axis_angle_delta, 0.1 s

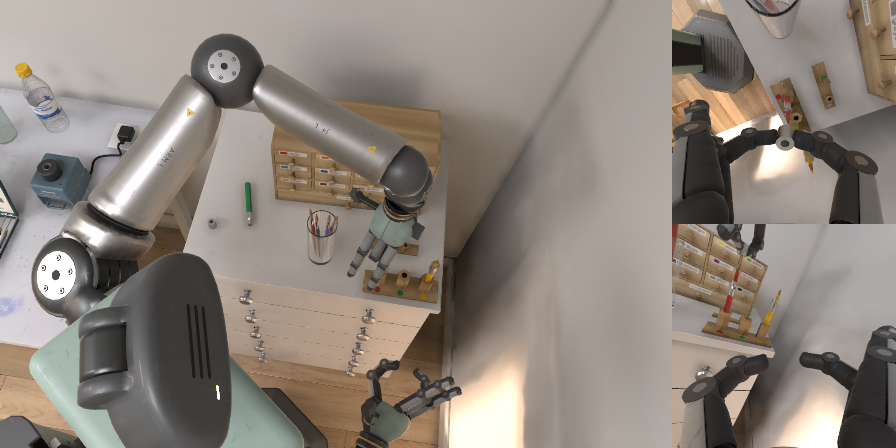R 399 -162 88, 95 30 8, 22 -84 50, 32, tips 0 -25 129, 23 99 132, 0 24 131, -23 101 131. L 518 17 183, -2 -1 -100, 99 13 -2, 12, tips 0 17 128, 23 -87 141, 0 -13 130, -23 -87 142. Base. Camera 86 -195 1125, 37 30 -88, 70 -71 5

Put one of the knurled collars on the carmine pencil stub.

right position: 0.0 0.1 0.0; rotation: -0.71 -0.20 0.68 0.1; gripper: 3.2; thumb: 0.0 0.0 0.0; index: 0.0 0.5 -0.5; middle: 0.0 0.1 0.0; ring: 0.0 0.3 -0.3
left position: 0.1 -0.3 -0.8; rotation: 0.58 0.82 -0.02 0.1; gripper: 0.0; thumb: 0.0 -1.1 -0.6; index: 0.0 0.0 0.0; middle: 0.0 1.8 -1.1; ring: 0.0 0.0 0.0
base: 0.0 0.0 0.0
